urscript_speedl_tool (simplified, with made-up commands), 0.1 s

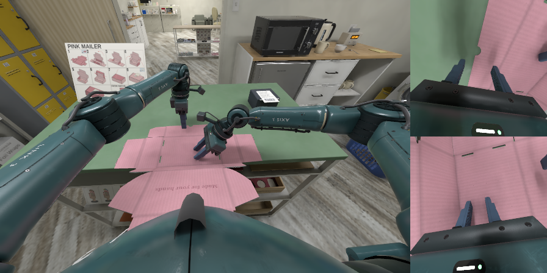R -30 410 321, -63 78 -6, -10 -1 100, 30. L -96 394 487, 0 100 -9, 9 -9 -99, 60. Base. Head -4 45. Camera 1289, 0 71 70, 100 0 0

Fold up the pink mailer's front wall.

right: speedl(in_tool([0.000, 0.000, 0.000, 0.00, 0.00, 0.00]), a=5)
right: rq_move(185)
left: speedl(in_tool([0.000, 0.000, 0.000, 0.00, 0.00, 0.00]), a=5)
left: rq_move(116)
set_base([0.000, 0.000, 0.00])
set_head([0.00, 0.00])
